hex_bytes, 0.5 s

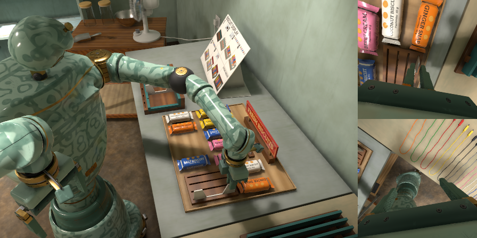R -269 525 313, 0 100 0, -46 0 -89, 110. L 148 764 537, 0 100 0, 20 0 -98, 14. Base. Camera 838, -2 66 75, 100 3 0

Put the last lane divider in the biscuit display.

8008008008008008000008028058CB800800800DF2800800800
